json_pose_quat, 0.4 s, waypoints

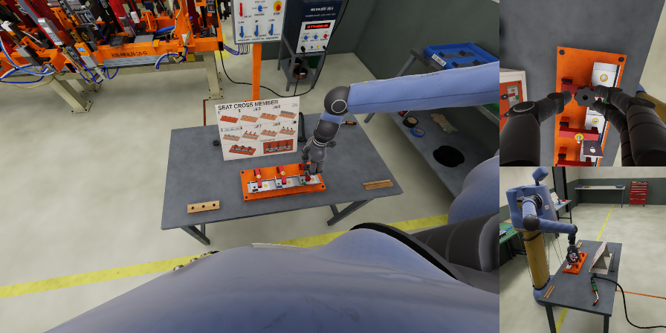R 540 -354 107, -1 1 -100, -100 -6 1, 37, tips 0 -31 177, 15 29 178, -15 29 178. Base. Head -8 58. Camera 124 -18 844, 52 -7 -85, -14 -99 0
{"arm": {"position": [0.540, -0.354, 0.107], "rotation": [0.000, -0.729, 0.685, 0.004], "gripper": 0.037, "thumb": [0.000, -0.031, 0.177], "index": [0.015, 0.029, 0.178], "middle": [-0.015, 0.029, 0.178]}, "base": [0.000, 0.000, 0.000], "head": [-0.139, 1.013]}

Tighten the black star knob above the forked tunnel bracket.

{"arm": {"position": [0.538, -0.353, 0.107], "rotation": [0.000, -0.939, 0.345, 0.003], "middle": [-0.015, 0.028, 0.178]}}
